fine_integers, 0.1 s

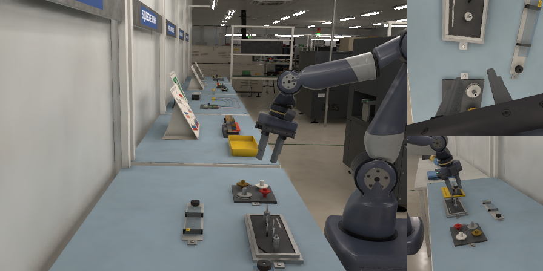R 360 -12 172, 25 10 -96, 85 45 27, 40. Camera 454 1160 481, 8 -98 -21, -100 -8 2
36010,-1211,17209,15381,25309,3299,3978

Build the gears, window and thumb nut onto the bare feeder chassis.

37481,-2668,15770,19871,22189,4653,3978
